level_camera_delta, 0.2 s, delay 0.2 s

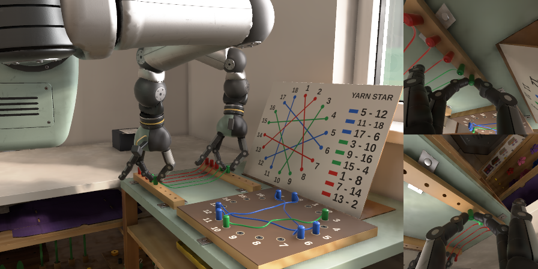R -122 268 930, 0 96 27, -97 -7 25, 7, tips 0 -12 144, 23 85 142, 0 12 146, -23 85 142. L 76 269 1046, -12 96 -25, 98 7 -19, 7, tips 0 15 144, 23 -88 140, 0 -10 146, -23 -85 142. Base. Camera 313, 0 17 99, 100 0 0

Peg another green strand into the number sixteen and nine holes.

R500494500500500500493t500509497i500504497m500486494r500493503 L500494501500500500493t500491496i500504503m500514494r500497498 B500500500
